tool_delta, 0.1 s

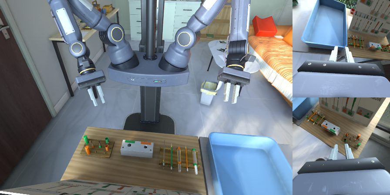R -193 454 541, 35 74 -57, -86 2 -51, 22. L 332 428 526, -24 62 -75, -97 -20 15, 22. Base. Camera 1401, 0 62 78, 100 0 0

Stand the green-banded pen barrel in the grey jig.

R495497519492505505500 L504529540501483500500 B500500500
